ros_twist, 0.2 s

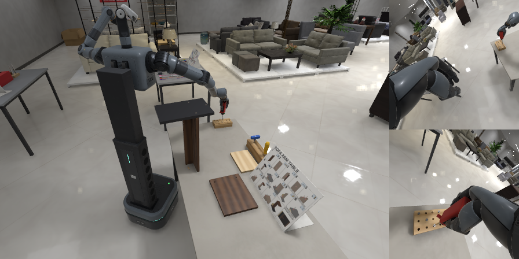R 610 -507 937, -1 2 -100, 99 -11 -1, 35, tips 17 22 123, 26 73 125, 6 74 124, -14 65 121. L 492 338 1519, -1 0 -100, -82 58 1, 10, tips 17 -33 124, 25 -60 124, 6 -60 124, -14 -61 121. Base. Camera -1025 -849 1799, 78 30 -56, 35 -94 -1

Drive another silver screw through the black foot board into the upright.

right_twist: {linear: {x: 0.000, y: -0.002, z: -0.006}, angular: {x: 0.00, y: 0.00, z: 0.00}}
right_gripper: {position: 0.020}
right_thumb: {thumb_x: 0.000, thumb_y: 0.000, thumb_z: 0.000}
right_index: {index_x: 0.000, index_y: 0.000, index_z: 0.000}
right_middle: {middle_x: 0.000, middle_y: 0.000, middle_z: 0.000}
right_ring: {ring_x: 0.000, ring_y: 0.014, ring_z: 0.002}
left_twist: {linear: {x: 0.000, y: 0.000, z: 0.000}, angular: {x: 0.00, y: 0.00, z: 0.00}}
left_gripper: {position: 0.010}
left_thumb: {thumb_x: 0.000, thumb_y: 0.000, thumb_z: 0.000}
left_index: {index_x: 0.000, index_y: 0.000, index_z: 0.000}
left_middle: {middle_x: 0.000, middle_y: 0.000, middle_z: 0.000}
left_ring: {ring_x: 0.000, ring_y: 0.000, ring_z: 0.000}
cmd_vel: {linear: {x: 0.000, y: 0.000}, angular: {z: 0.00}}
